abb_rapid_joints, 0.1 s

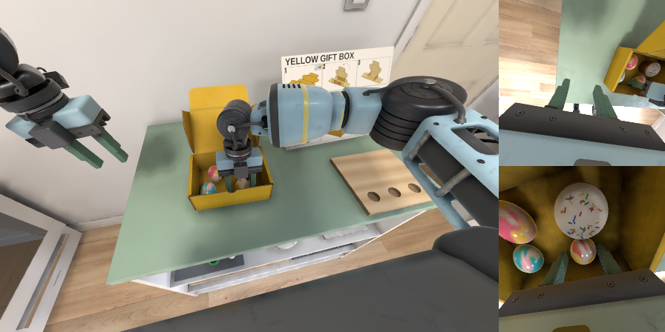R joints 122 19 -100 91 -77 83 -107, 475 -49 31, -21 2 -98, -4 -100 -1, 54. L joints 131 49 -85 103 -76 94 -125, 507 223 186, 1 -14 -99, -2 -99 14, 44. Torso joints 356. Base. Head -12 50. Camera 207 -16 452, 63 -13 -77, -21 -98 0
T_ROB_R: MoveAbsJ [121.7,18.9,-100.2,91.2,-77.1,82.9,-107.1], vmax, fine, tool0;
T_ROB_R: g_MoveTo 54.5;
T_ROB_L: MoveAbsJ [130.7,49.0,-85.1,103.3,-76.4,93.6,-125.0], vmax, fine, tool0;
T_ROB_L: g_MoveTo 44.5;
Set_torso [355.6];
Set_base [0.0,0.0,0.0];
Set_head [-12.0,50.0];

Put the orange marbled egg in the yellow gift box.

T_ROB_R: MoveAbsJ [121.8,19.0,-100.2,91.3,-77.2,82.9,-107.1], vmax, fine, tool0;
T_ROB_R: g_MoveTo 56.3;
Set_head [-12.2,49.9];
